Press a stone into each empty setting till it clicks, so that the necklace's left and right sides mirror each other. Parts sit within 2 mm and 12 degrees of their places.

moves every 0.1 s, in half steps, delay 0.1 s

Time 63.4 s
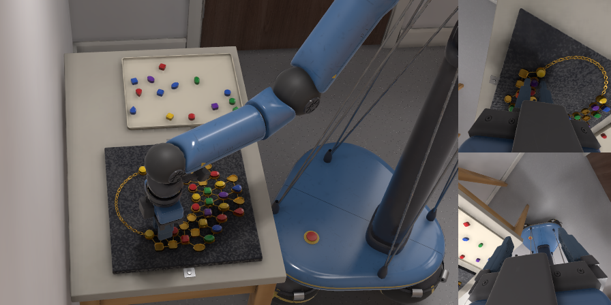C552 R517817636500600500544500590094e594782637 L492842461500600500461500592009e556781509

hold
L500502500
L500516500
L500530500
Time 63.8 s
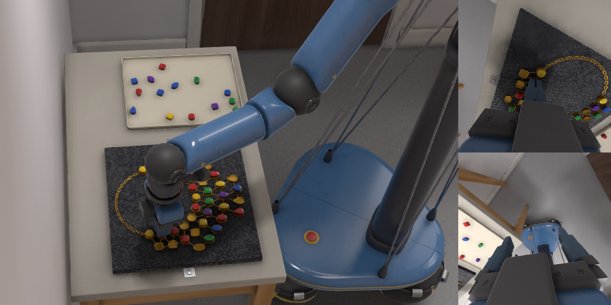C552 R517817636500600500544500590094e594782637 L492842461500600500461500592002e555781509

L501540501
L501550501
L501552501
hold
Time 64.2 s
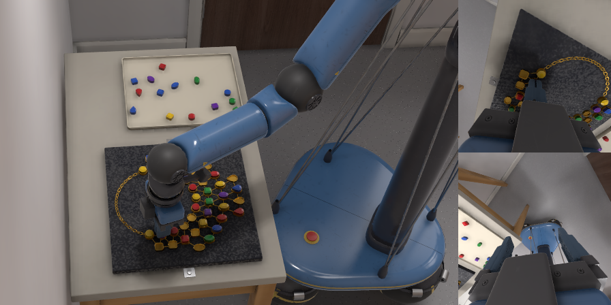C552 R519817637499600499544501590094e594782637 L492842461498600499461501592002e555780509

hold
L501524501
L501500501
L501486501
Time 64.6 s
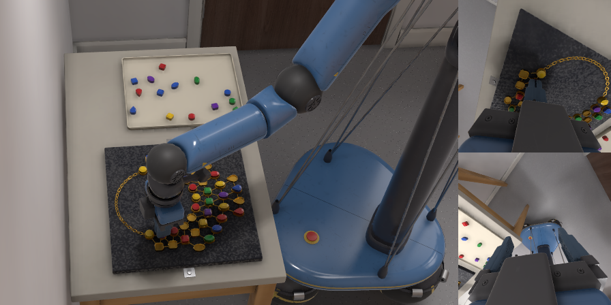C552 R517817636500600500544500590094e594782637 L492842461500600500461500592002e556781509

L502476504
L504476523500504500500
L502484542500508500518
L498492564500512500500
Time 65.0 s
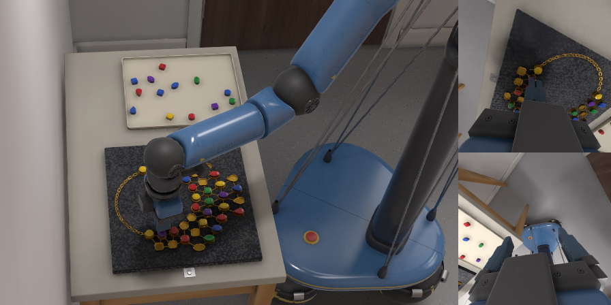C552 R518817636500600500544500590094e593782637 L492838465500600500463500593002e556782512

L493498581500518500500
L491500589500520500500
L492500594500520500500
L495500596500522500500
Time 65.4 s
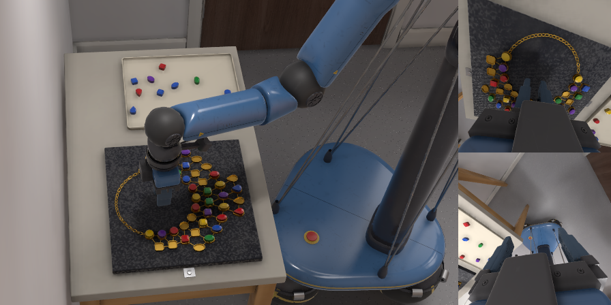C552 R517817635500600500544500590094e594782637 L490838485500600500477501597020e561788522

L495498596501522501500
L495498596503520500500
L494500595501520499500
L491502595500522500500
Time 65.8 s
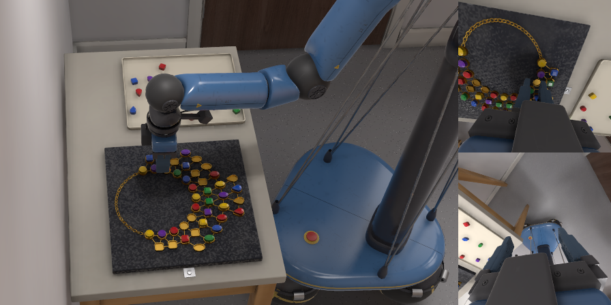C552 R517817636500600500544500590094e594782637 L489838506500600500493500600020e564790530

L492502594500522500500
L494500595500520500500
L495500596503520500500
L494500595503520500500
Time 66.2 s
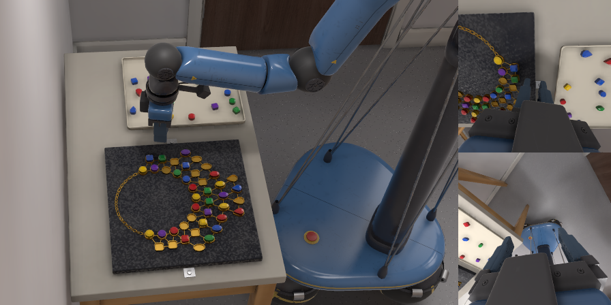C552 R517817636500600500544500590094e594782637 L488838527500600500509500600020e566792537

L494500595500522500500
L494502595500522500500
L492508594501520501500
L492514588503518500500
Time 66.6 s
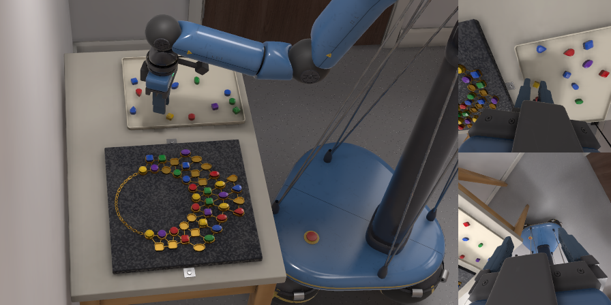C552 R517817636500600500544500590094e594782637 L486839548500600499525501597020e565791543

L494516579501518499500
L496514560500514500500
L499510540501508501500
L498506520501504501500
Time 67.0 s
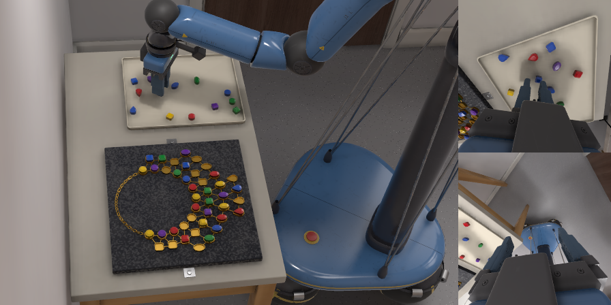C552 R517817636500600500544500590094e594782637 L485842562500600500535500594020e564790547

L500504506
hold
hold
hold
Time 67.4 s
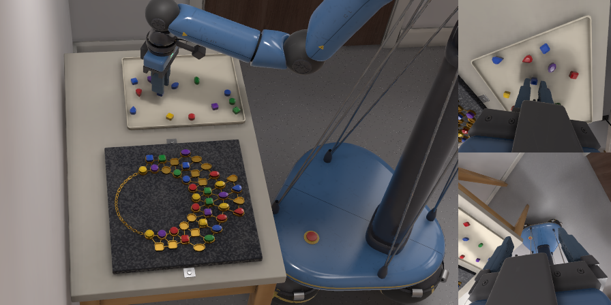C552 R517817636500600500544500590094e594782637 L485842563500600500536500593020e564790547

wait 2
L500508500
L500516500
L500516500
L501514499
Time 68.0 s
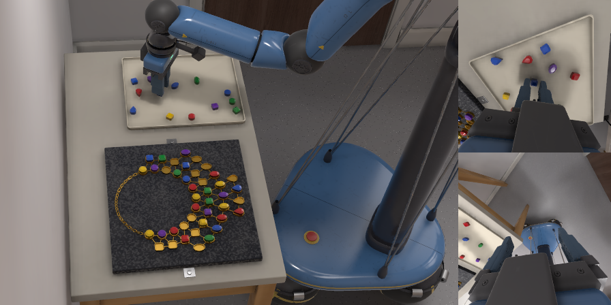C552 R517817636500600500544500590094e594782637 L485845563500600500536500593020e564790547

L501510499
L500504500
hold
hold
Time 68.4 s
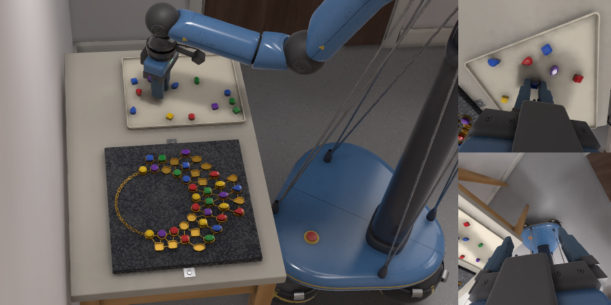C552 R517817636500600500544500590094e594782637 L485847563500600500536500593020e564790547

L500500500500500500480
hold
hold
hold
hold
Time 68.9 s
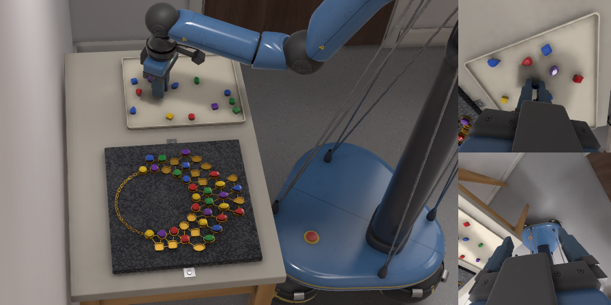C552 R517817636500600500544500590094e594782637 L485847563500600500536500593014e564790547

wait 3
L500486500
L500472497
L502464480500496500500
L504464457500494500500
